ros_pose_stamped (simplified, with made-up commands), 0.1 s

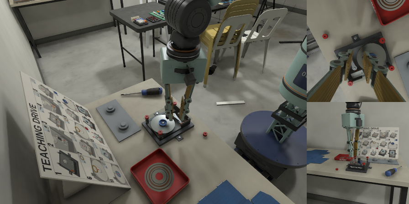R 871 -145 879, 1 -1 -100, 86 -51 1, 28. Base. Camera 1180 197 1360, -39 -62 -68, -84 55 -3
pose: {position: {x: 0.8708, y: -0.1449, z: 0.8792}, orientation: {x: 0.867, y: 0.497, z: 0.003, w: 0.005}}
gripper: {position: 0.0282}
base: {forward: 0.0000, left: 0.0000, turn_left: 0.000}

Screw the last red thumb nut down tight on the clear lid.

pose: {position: {x: 0.8488, y: -0.1217, z: 0.8791}, orientation: {x: 0.770, y: 0.638, z: 0.000, w: 0.000}}
base: {forward: -0.0001, left: 0.0001, turn_left: 0.000}
